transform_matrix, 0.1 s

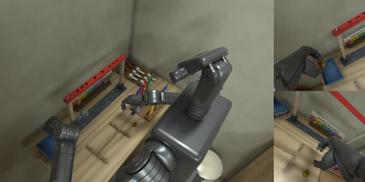R 334 -160 124, 6 7 -100, 100 1 6, 39, tips 15 20 124, 24 74 125, 6 74 126, -10 40 66, -21 39 59. L 458 206 252, 15 -17 -97, -99 -1 -15, 20, tips 15 -30 124, 24 -65 125, 6 -65 124, -10 -43 55, -22 -42 51. Base. Camera -45 472 1127, 32 -59 -74, -80 -59 11
right matrix: -0.013 0.998 0.060 0.334 0.997 0.009 0.073 -0.160 0.072 0.061 -0.996 0.124; gripper: 0.039; thumb: 0.015 0.020 0.124; index: 0.024 0.074 0.125; middle: 0.006 0.074 0.126; ring: -0.010 0.040 0.066; little: -0.021 0.039 0.059
left matrix: -0.020 -0.989 0.147 0.458 -0.986 -0.005 -0.168 0.206 0.167 -0.148 -0.975 0.252; gripper: 0.020; thumb: 0.015 -0.030 0.124; index: 0.024 -0.065 0.125; middle: 0.006 -0.065 0.124; ring: -0.010 -0.043 0.055; little: -0.022 -0.042 0.051
base: 0.000 0.000 0.000

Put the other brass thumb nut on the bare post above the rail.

right matrix: -0.011 1.000 0.007 0.298 1.000 0.011 0.016 -0.173 0.016 0.007 -1.000 0.080; thumb: 0.015 0.019 0.124; index: 0.024 0.073 0.125; ring: -0.010 0.040 0.065
left matrix: -0.019 -0.989 0.147 0.458 -0.986 -0.006 -0.167 0.206 0.166 -0.148 -0.975 0.253; gripper: 0.006; thumb: 0.017 -0.047 0.118; index: 0.022 -0.054 0.121; middle: 0.006 -0.058 0.122; ring: -0.010 -0.043 0.056; little: -0.021 -0.042 0.051
